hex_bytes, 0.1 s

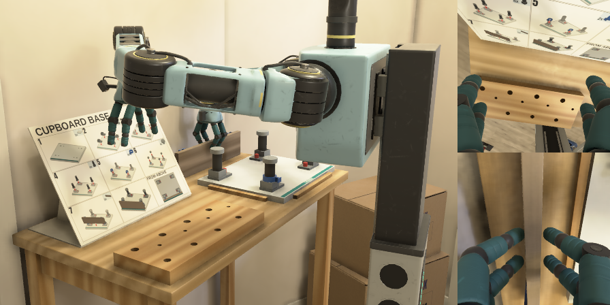R -62 466 1768, 1 100 0, 84 0 -54, 20, tips 18 -17 131, 19 18 131, -19 20 131, -19 -20 131. L -228 304 1252, 0 100 0, 40 0 92, 112, tips 19 66 131, 19 -66 131, -19 -66 131, -19 66 131. Base. Camera 512, 0 27 96, 100 0 0

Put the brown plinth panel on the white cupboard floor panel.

800800800800800800E968008138008007EF8008007F380080080D800800800800800800800000800800800800800800800800800800800800800800800
